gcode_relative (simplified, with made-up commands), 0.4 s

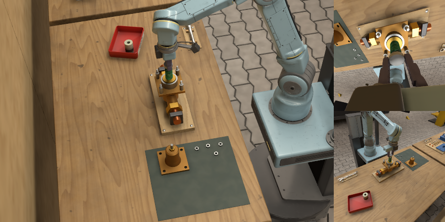R 520 -39 209, 0 0 -100, 0 -100 0, 30. Base. Camera 693 1210 1480, -8 -64 -77, -98 18 -5

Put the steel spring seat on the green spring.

G91 G1 X0.2 Y-0.1 Z-11.6 A0.0 B0.0 C0.0 S0.0
